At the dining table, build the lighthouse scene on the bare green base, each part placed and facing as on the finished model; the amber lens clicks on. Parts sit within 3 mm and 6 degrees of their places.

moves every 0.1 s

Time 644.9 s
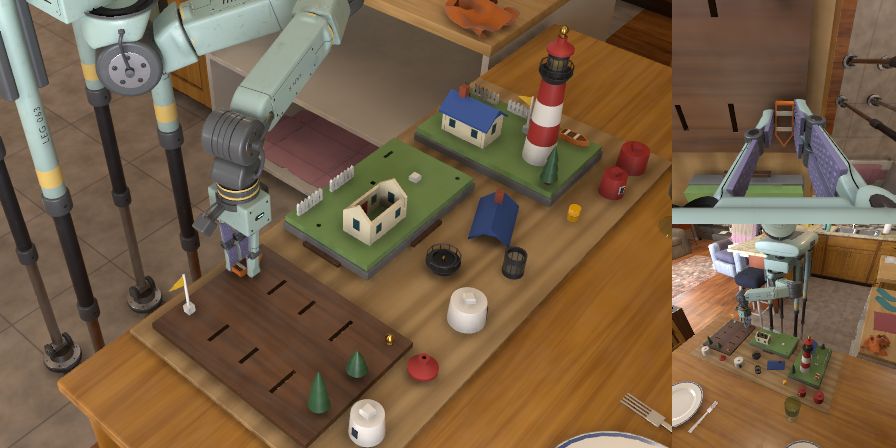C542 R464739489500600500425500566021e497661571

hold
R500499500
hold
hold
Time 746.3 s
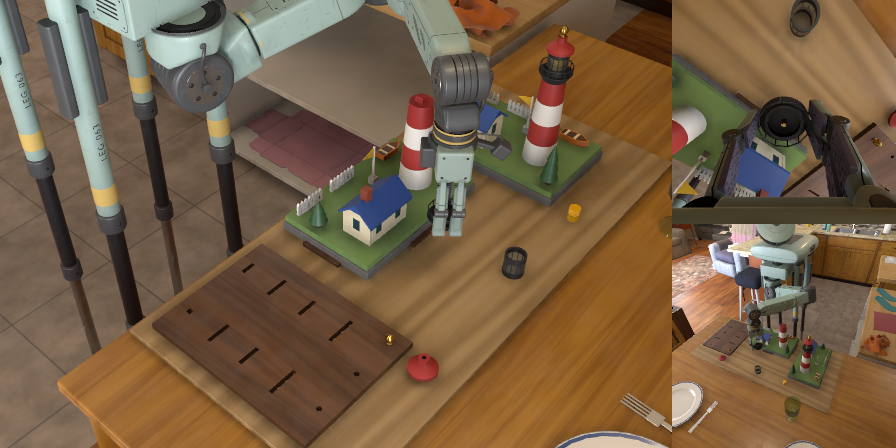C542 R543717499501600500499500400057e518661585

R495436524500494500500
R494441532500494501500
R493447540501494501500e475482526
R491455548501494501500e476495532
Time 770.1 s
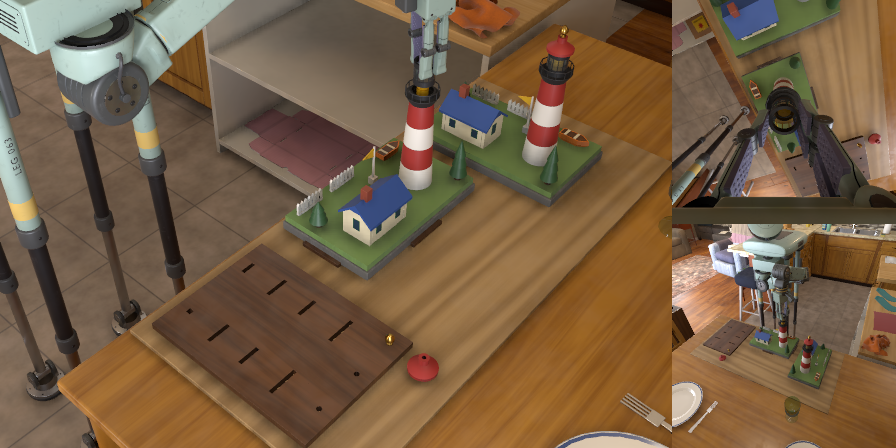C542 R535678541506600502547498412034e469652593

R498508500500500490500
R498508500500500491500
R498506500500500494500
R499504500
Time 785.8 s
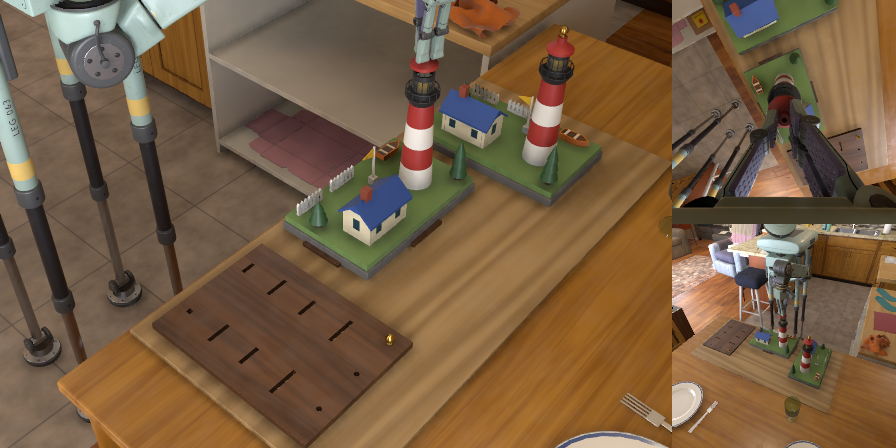C542 R535672541500600500545500411014e472647595

R500505500
R500505500
R500505500
R500505500
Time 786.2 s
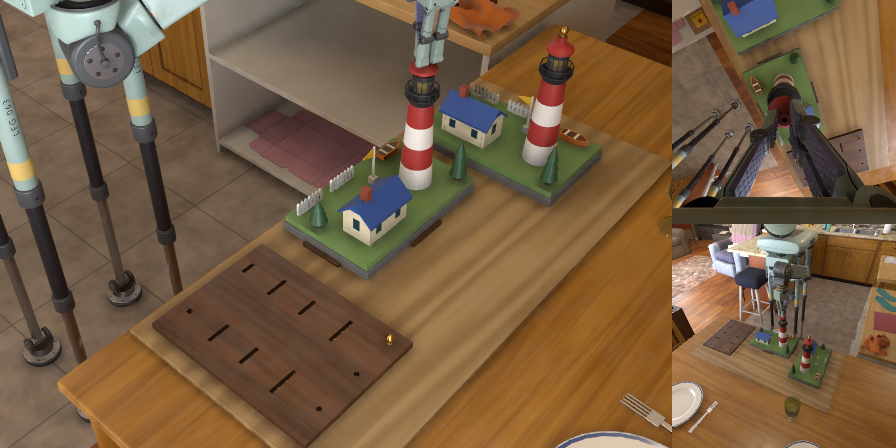C542 R535674541500600500545500411014e472648596

R500505501
R501506501501500500500
hold
hold
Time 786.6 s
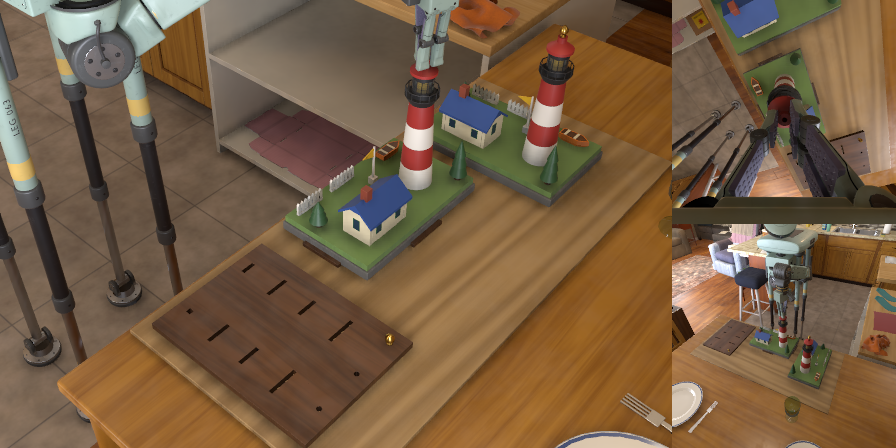C542 R535675541501600501545500411013e473649596

hold
R500500500
R499500500500500499500
R498500499502500497500
R498500499502500497500
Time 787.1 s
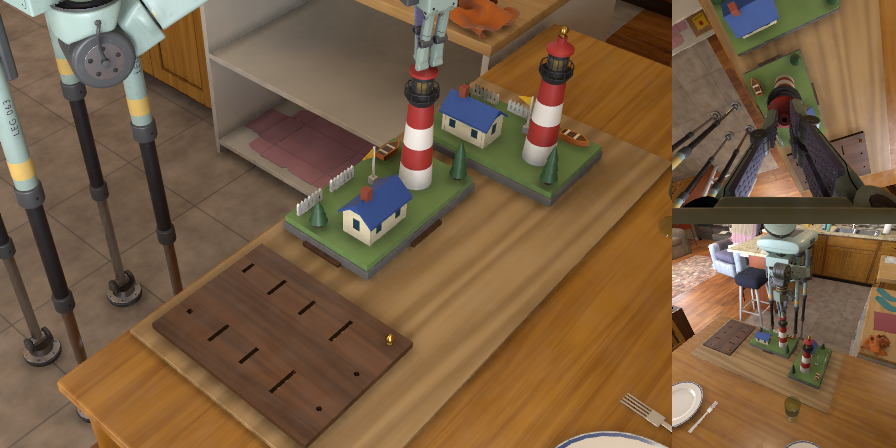C542 R535675541502600502545500411013e472648597

R499501499
R500502500
hold
hold
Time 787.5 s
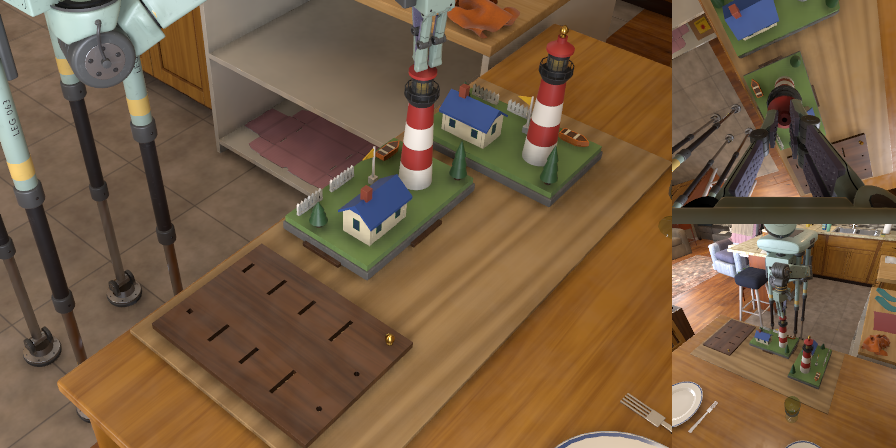C542 R534675541504600502545500411013e472648598

R500501500500500500512
hold
hold
hold
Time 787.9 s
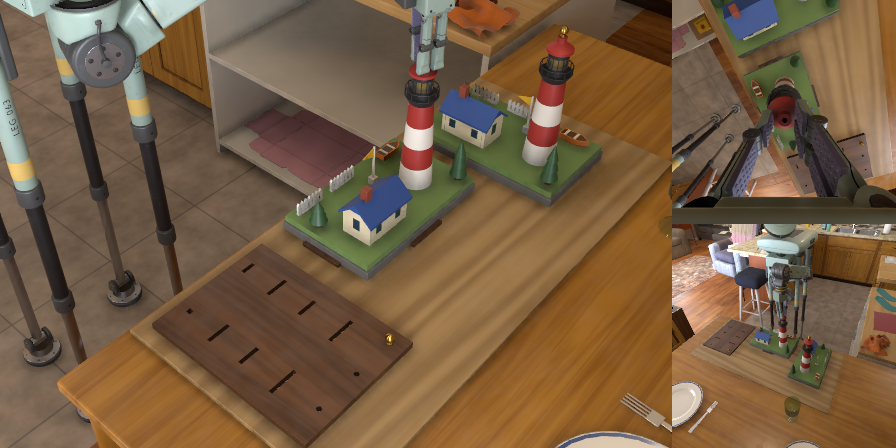C542 R534676541504600502545500411026e472648598

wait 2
R500494500
R499487498
R494480489
R488477477
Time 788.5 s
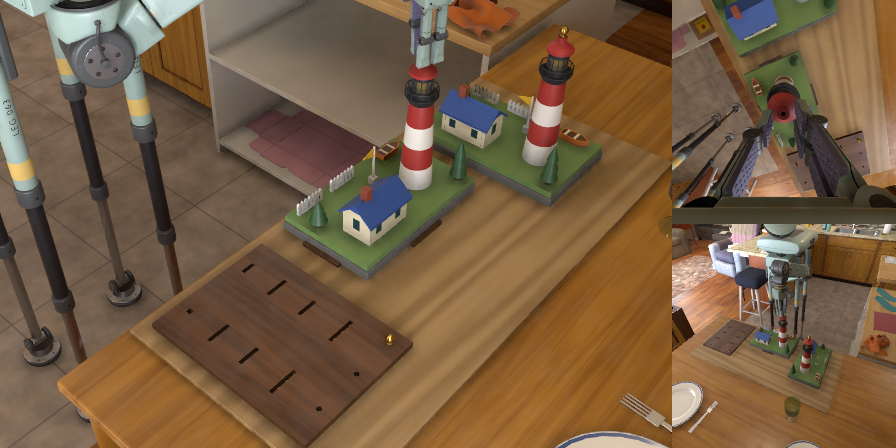C542 R534672540504600502545500411026e472646595

R478479463
R470485454
R466493448
R468498446499500501500
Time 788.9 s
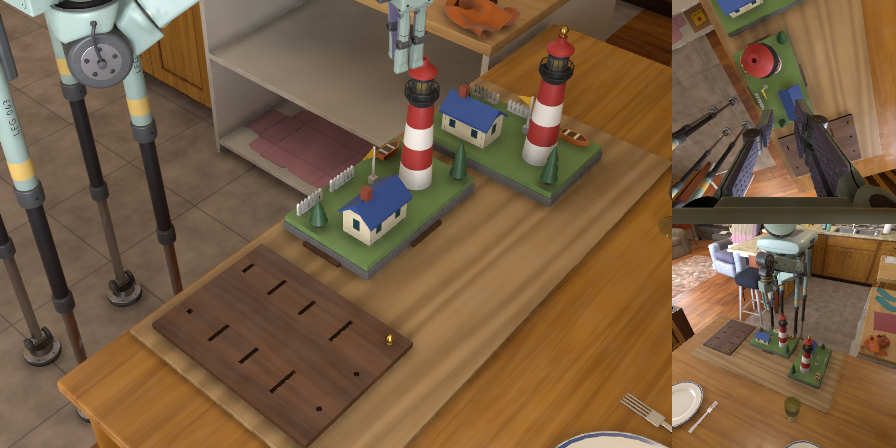C542 R523665522504600503545500411026e471641586

R475500443
R485500440
R496501438
R506502437499500501503
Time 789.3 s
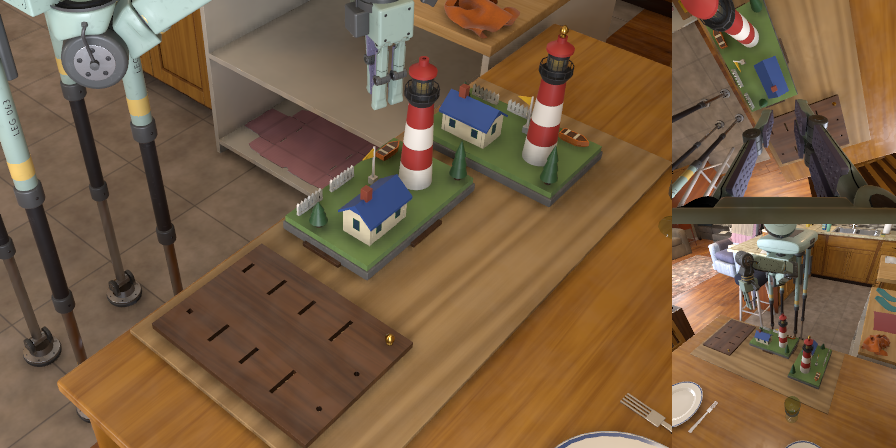C542 R516665498503600502545501411026e473640568

R513507439
R516516442
R514530448
R510542455
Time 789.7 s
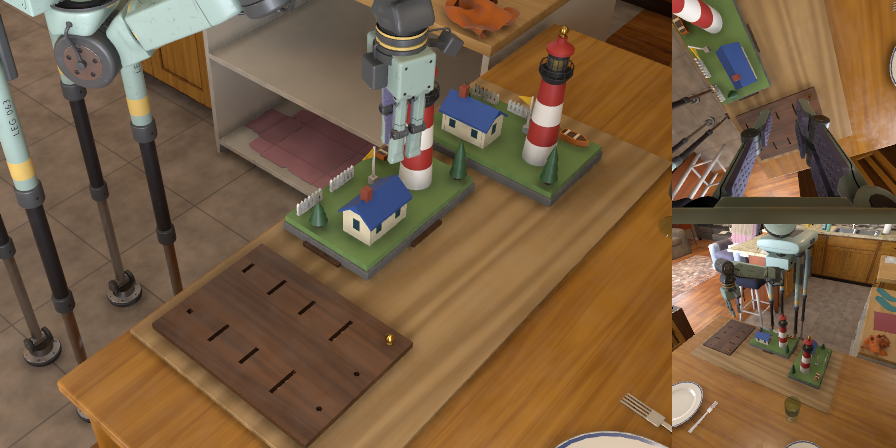C542 R521671474501600501545501411029e471645540

R506552467499501500500
R502557475
R500560480499500500500
R499561482
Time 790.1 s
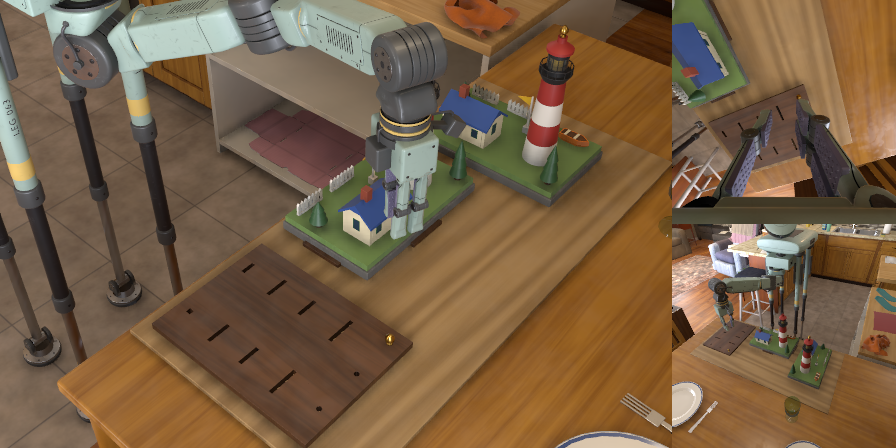C542 R521693462501600501544501410029e475656535

R498561483
R497562483
R497560483499500501500
R498554484
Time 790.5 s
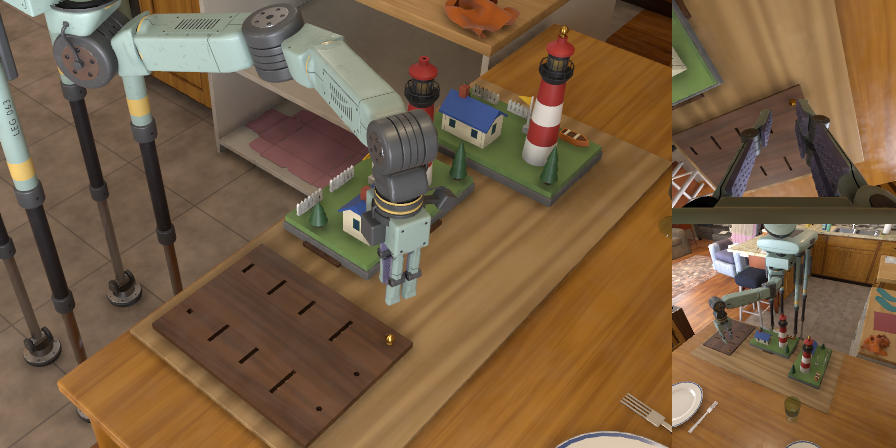C542 R520718455500600501545500410029e478668534

R498544487
R499530491
R500515496
hold
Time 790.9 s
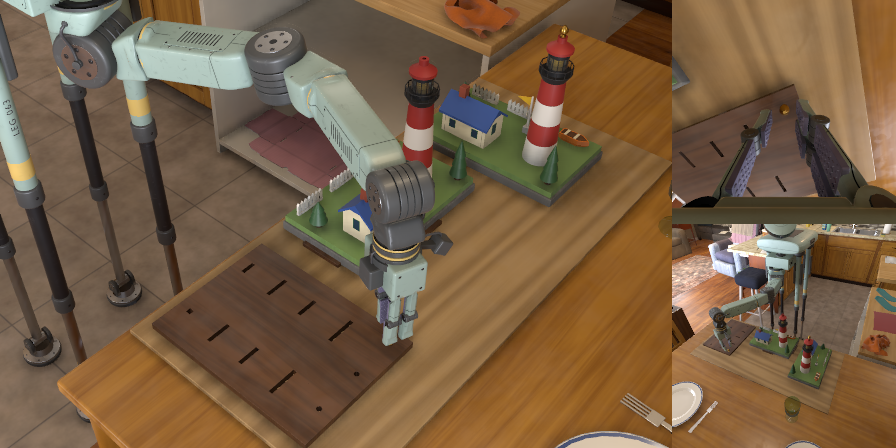C542 R520732451500600500545500411029e478675531

hold
R500500500
R500501500
R500507500
R500513501
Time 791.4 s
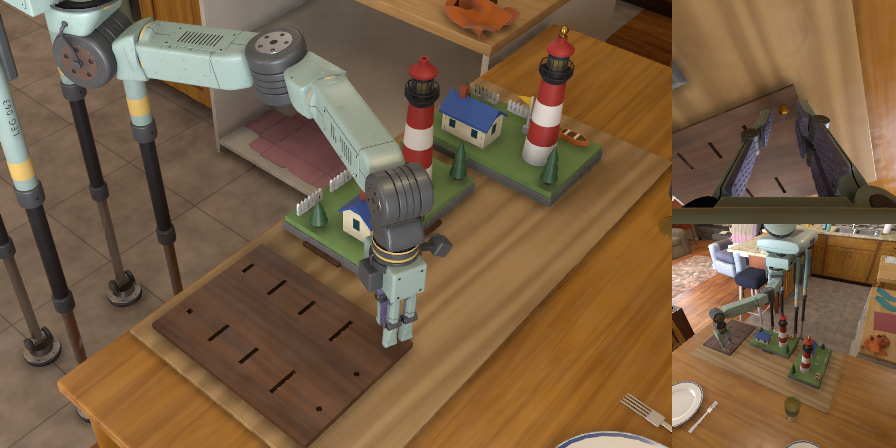C542 R520733451500600500545500410029e478675531

R500517501
R500516500
R500509500
R500503500
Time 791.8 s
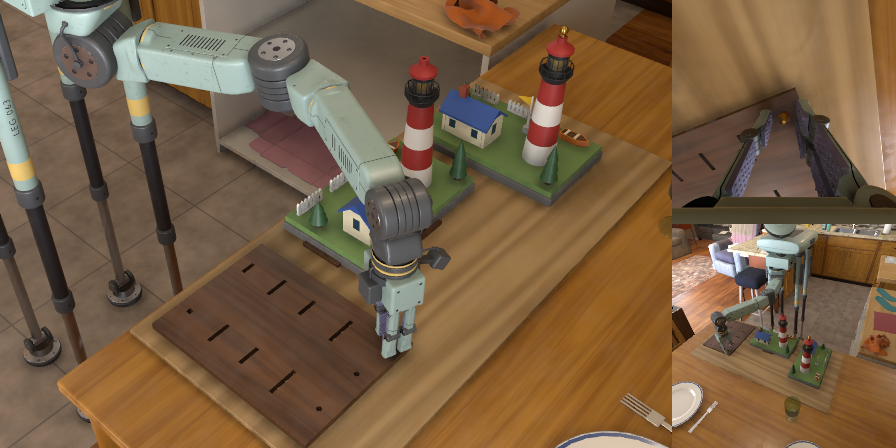C542 R520739451500600500545500410029e479678531

R500500500
R500500500500500500480
hold
hold
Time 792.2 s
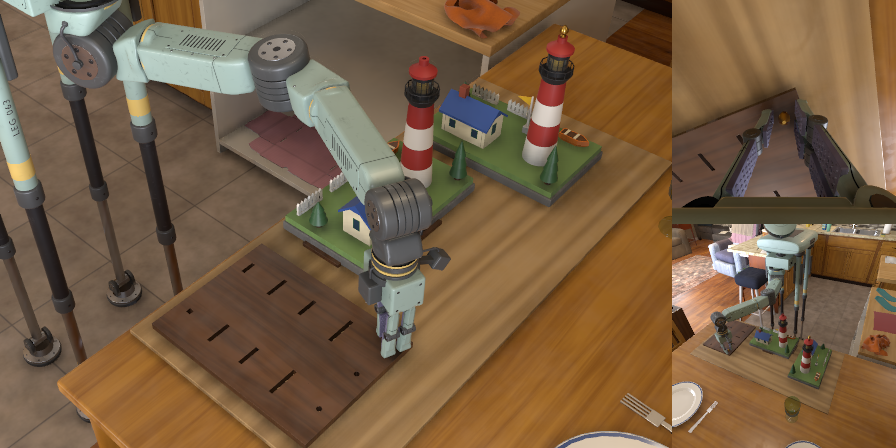C542 R520739451500600500545500410022e479678531

hold
hold
hold
hold
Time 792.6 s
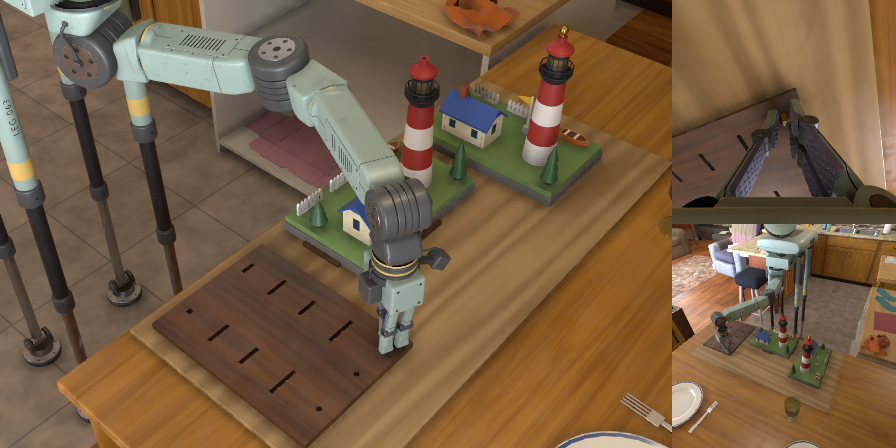C542 R520739451500600500545500410011e479678531

R500500500500500500497
R500500500500500500497
R500500500500500500497
R500500500500500500497
R500500500500500500497
R500500500500500500497
R500500500500500500497
R500500500500500500497
R500500500500500500497
R500499500500500500497
R500492500500500500497
R500483501500500500497
R500472505500500500505
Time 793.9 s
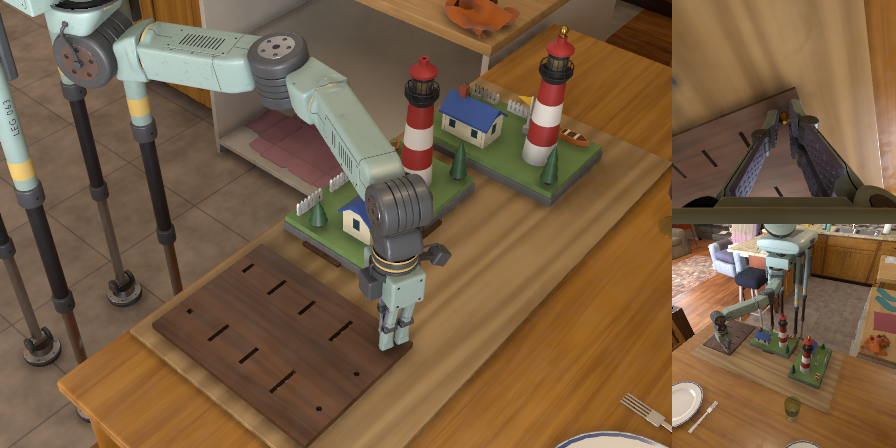C542 R520736451500600500545500410011e479677531

R501463510
R503453516
R504445519
R504440521
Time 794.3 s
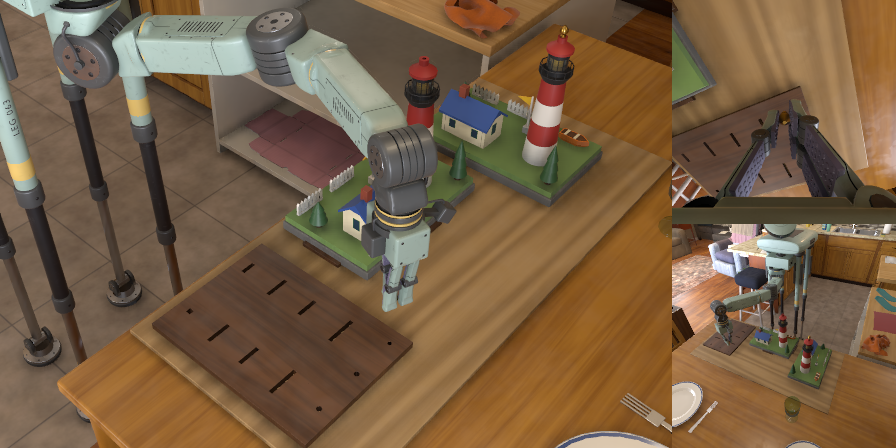C542 R521718457500600500545500411011e479667536

R503439521
R503442522
R504442524
R505446530
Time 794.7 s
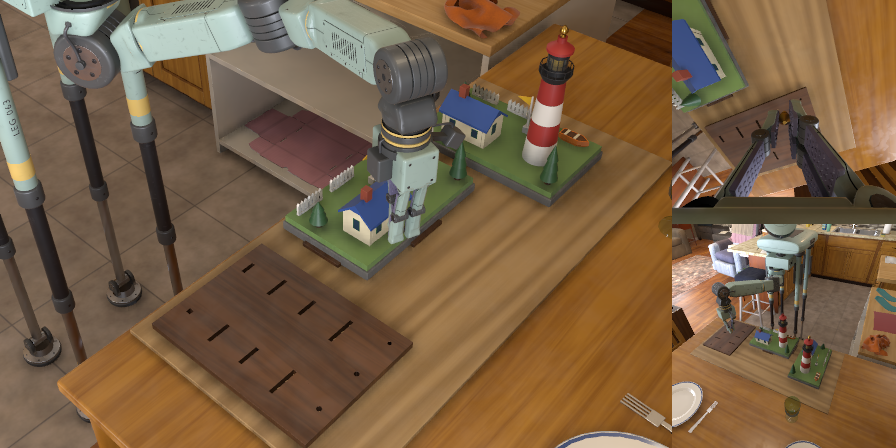C542 R522693466500600500545500410011e476656540

R506452537
R508461546
R509469552
R510478559e504491547
